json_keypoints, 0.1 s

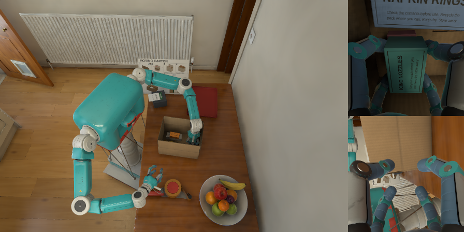R 425 -182 910, 1 94 -34, -70 -24 -67, 44, tips 0 -29 124, 29 0 123, 0 28 123, -29 0 124. L 521 167 802, -1 -1 -100, -48 -88 1, 59, tips 0 36 122, 37 0 122, 0 -37 122, -36 0 122. Base. Camera 682 -514 2129, -23 50 -83, 90 44 1
{"right": {"points": [424.3, -294.8, 950.8, 447.6, -174.4, 931.5, 402.6, -189.5, 888.7], "thumb": [0.0, -29.0, 123.5], "index": [29.0, 0.0, 123.2], "middle": [0.0, 28.3, 123.2], "ring": [-29.3, 0.0, 123.6]}, "left": {"points": [522.0, 167.8, 922.3, 502.1, 132.1, 802.8, 539.7, 201.4, 801.9], "thumb": [0.0, 35.7, 122.0], "index": [36.6, 0.0, 122.3], "middle": [0.0, -36.5, 122.3], "ring": [-35.7, 0.0, 122.2]}, "base": [0.0, 0.0, 0.000]}

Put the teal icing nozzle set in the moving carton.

{"right": {"points": [424.2, -294.8, 950.8, 447.4, -174.4, 931.4, 402.7, -189.4, 888.8], "thumb": [0.0, -29.5, 123.3], "index": [29.1, 0.0, 123.1], "middle": [0.0, 28.7, 123.7], "ring": [-29.5, 0.0, 123.4]}, "left": {"points": [521.9, 168.2, 916.9, 505.1, 138.0, 797.3, 536.7, 196.2, 796.5], "thumb": [0.0, 33.8, 121.5], "index": [33.1, 0.0, 121.8], "middle": [0.0, -33.1, 121.8], "ring": [-32.2, 0.0, 121.7]}}
